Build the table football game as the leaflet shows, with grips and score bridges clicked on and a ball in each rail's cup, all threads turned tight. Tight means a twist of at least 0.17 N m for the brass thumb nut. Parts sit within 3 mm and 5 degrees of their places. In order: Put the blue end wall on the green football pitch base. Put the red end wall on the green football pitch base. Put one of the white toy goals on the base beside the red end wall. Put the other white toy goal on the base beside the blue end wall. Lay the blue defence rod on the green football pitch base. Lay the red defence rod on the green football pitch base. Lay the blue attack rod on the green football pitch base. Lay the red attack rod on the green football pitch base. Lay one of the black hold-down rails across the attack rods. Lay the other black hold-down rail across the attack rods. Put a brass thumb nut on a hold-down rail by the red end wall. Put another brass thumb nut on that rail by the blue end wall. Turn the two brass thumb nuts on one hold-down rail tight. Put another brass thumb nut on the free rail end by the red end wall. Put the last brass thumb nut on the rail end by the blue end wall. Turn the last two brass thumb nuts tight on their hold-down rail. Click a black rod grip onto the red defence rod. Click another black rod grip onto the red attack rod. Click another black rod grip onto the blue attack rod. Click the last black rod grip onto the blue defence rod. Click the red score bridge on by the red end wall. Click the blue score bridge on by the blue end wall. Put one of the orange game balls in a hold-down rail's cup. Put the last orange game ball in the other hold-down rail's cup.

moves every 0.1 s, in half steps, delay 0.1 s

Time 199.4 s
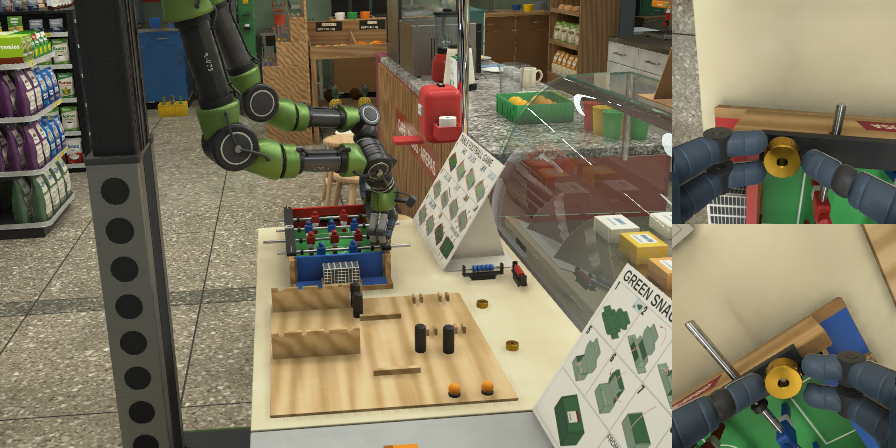C518 R524663727500600499470499404025t500479630i512520631m488520631e441587677 L517663816500600500518500402023t500521629i512480631m488481630e441585793

R500498500501356502500 L499498498501358497500
R497498499501356502500 L499498498501358497500
R497496497499366503500 L499498498501366497500
R497496497499378503500 L500498500501378497500
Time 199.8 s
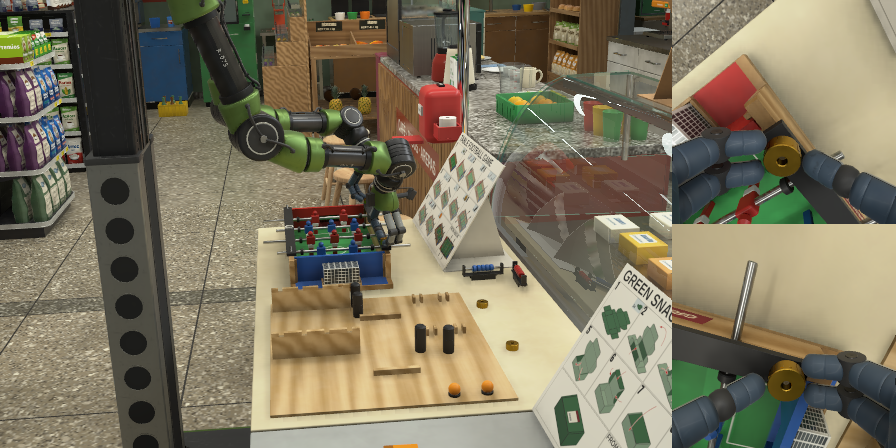C518 R524663727502600500555499417025t500479630i512520631m488521631e456583682 L517663816499600500587501451024t500521629i512480631m488480630e427588785

R495496498497394503500t500504500i500496500m500495500 L500498500503394497500t500496500i500504500m500504500
R497498497499428503500t500505500i500495500 L500498500503430497500i500505500m500505500
R497498499499464503500t500505500i500495500m500494500 L499498498503464497500t500495500i500505500
R497498499498488501500t500501500i500495500m500499500 Lt500501500i500505500m500505500
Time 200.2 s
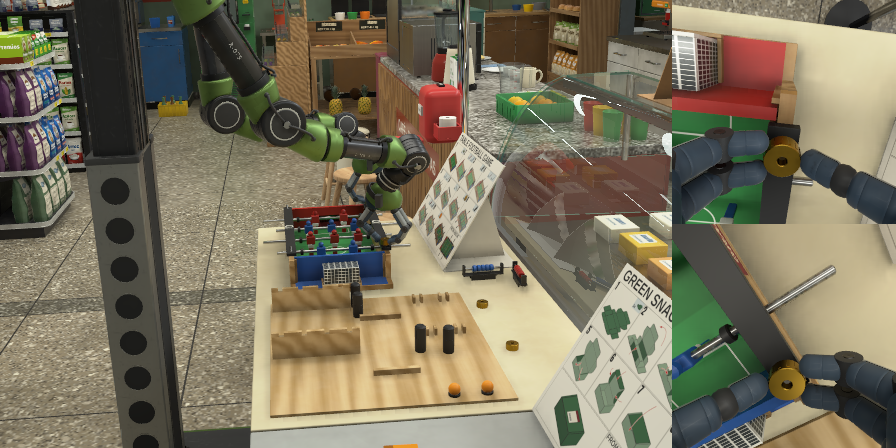C518 R524663727501600500595500468019t500481630i512518631m488518631e466578688 L517663817500600500599500515019t500519629i512482631m488482630e421589782

R497498499498502501500t500502498i500498498m500498498 L497498499500502500500t500499500i500501500m500501500
R497500499500534500500t500505497i500497498m500496498 L499498498500534500500t500497498i500502498m500501499
R497500499500568500500t500507496i500496497m500494497 L499498498500568500500t500494497i500502498m500502498
R497498499500596500500 L499498498500596500500
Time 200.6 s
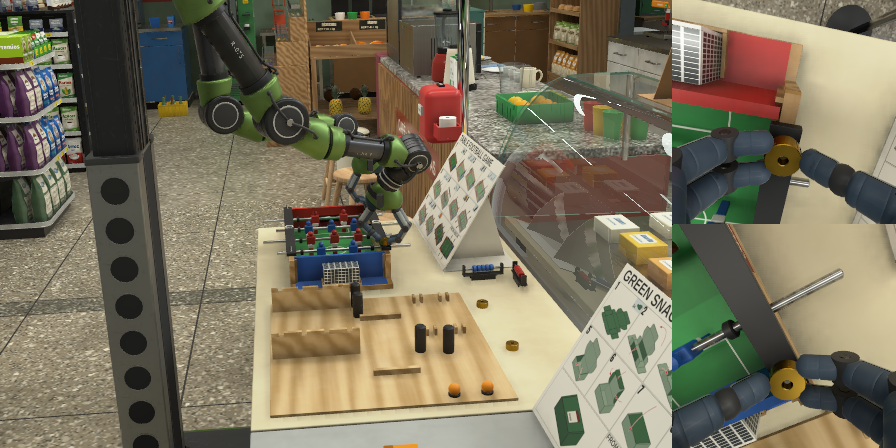C518 R524663727500600500595500468017t500482629i512516631m488517631e466577688 L517663816500600500599500514017t500518629i512484631m488484631e421589781

R499498498500616500500i500496498 L497498499500616500500i500504499
R499498498502632499500 L497498499500632500500m500503499
R497498499501640497500 L499498498499642498500t500494497i500504498
R497498499501644497500 L499498498499644498500i500505498m500504498
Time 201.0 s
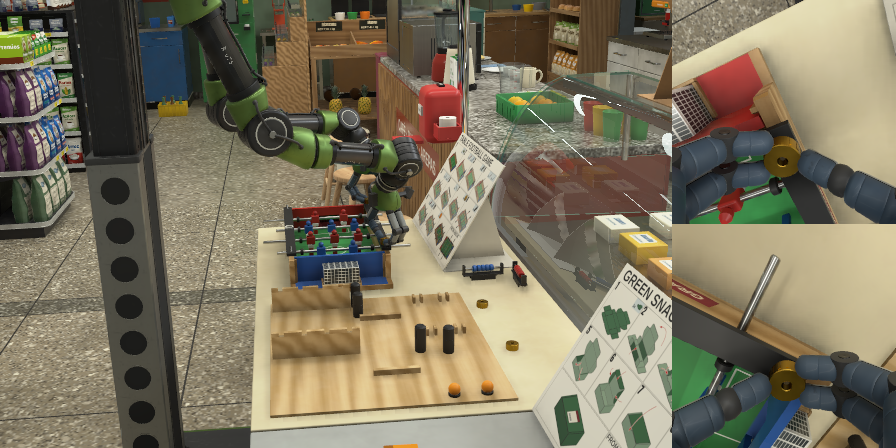C518 R524663727500600499554499416016t500483629i512516630m488517631e456583682 L517663816499600501586501450016t500518629i512484631m488484630e427588785

R497498497502644499500 L499498498497644499500
R497498497502640499500 L497498499498640501500
R497498499503628497500 L497496499498626501500
R497498499503614497500 L497496499499614503500
